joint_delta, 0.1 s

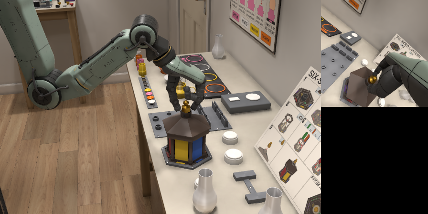R joints 36 6 122 10 -95 -17, 496 -233 1025, -5 -1 -100, 96 -27 -5, 16, tips 20 32 148, 20 81 150, 8 54 85, -14 50 75. Torso joints 767. Base. Camera 20 -1108 1556, 36 80 -47, 90 -43 -3

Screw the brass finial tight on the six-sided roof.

R500500500500500500501t499499500i499500500m500500501r500499504 B500500500
